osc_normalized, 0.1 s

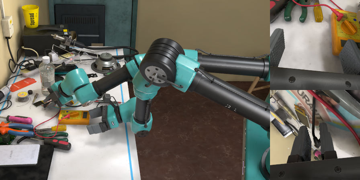R 974 -40 777, 71 2 -71, -68 27 -68, 18. L 737 64 802, 90 29 -32, 31 -95 0, 94. Camera 305 1140 1636, 21 -84 -51, -96 -27 5

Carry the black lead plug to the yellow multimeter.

[-0.002, -0.001, 0.000, 0.000, 0.000, 0.000, 1.00, 0.000, 0.000, 0.000, 0.000, 0.000, 0.000, -1.00]
